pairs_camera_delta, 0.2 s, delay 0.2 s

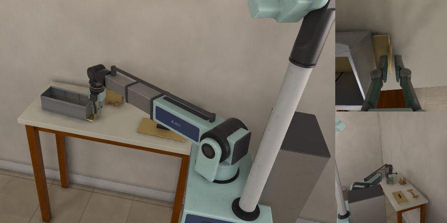R -361 0 1681, -13 80 58, 96 26 -14, 13. Base. Camera 1050, 11 -81 -58

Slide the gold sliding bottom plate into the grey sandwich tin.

position x=+21 y=-4 z=-9 rotation rx=+2.7 ry=-5.5 rz=+8.2 grip=-13
